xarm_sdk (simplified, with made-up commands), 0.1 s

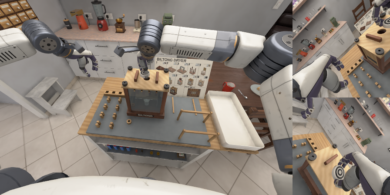R 568 64 364, 3 -10 -99, 93 36 -1, 41, tips 14 16 124, 25 72 125, 7 72 125, -10 43 56, -22 42 51. L 547 327 364, 0 0 -100, -99 17 0, 39, tips 15 -20 124, 23 -74 125, 6 -74 125, -10 -40 66, -21 -39 59. Base. Head 6 50. Camera 127 8 693, 64 7 -76, 11 -99 0
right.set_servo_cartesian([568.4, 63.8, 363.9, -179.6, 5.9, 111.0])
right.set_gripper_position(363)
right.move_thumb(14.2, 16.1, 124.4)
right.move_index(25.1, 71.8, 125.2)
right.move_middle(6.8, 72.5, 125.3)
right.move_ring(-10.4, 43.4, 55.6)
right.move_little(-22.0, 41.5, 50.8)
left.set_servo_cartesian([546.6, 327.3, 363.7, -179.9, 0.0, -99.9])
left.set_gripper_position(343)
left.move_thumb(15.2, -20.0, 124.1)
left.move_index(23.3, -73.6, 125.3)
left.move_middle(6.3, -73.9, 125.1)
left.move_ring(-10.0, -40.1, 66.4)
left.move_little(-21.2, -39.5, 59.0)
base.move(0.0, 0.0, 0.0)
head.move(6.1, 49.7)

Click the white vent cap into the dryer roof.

right.set_servo_cartesian([594.5, 61.6, 361.9, -180.1, 6.0, 97.0])
right.set_gripper_position(233)
right.move_thumb(16.2, 47.0, 116.4)
right.move_index(22.8, 56.2, 121.2)
right.move_middle(6.0, 56.6, 120.0)
right.move_ring(-10.7, 43.7, 55.4)
right.move_little(-21.5, 41.5, 50.8)
left.set_servo_cartesian([546.6, 327.3, 363.9, -179.8, 0.0, -99.9])
left.set_gripper_position(344)
left.move_thumb(15.4, -19.9, 124.1)
left.move_index(23.8, -74.0, 125.5)
left.move_middle(6.2, -74.2, 125.1)
left.move_ring(-10.2, -39.5, 66.2)
left.move_little(-21.0, -39.4, 59.1)
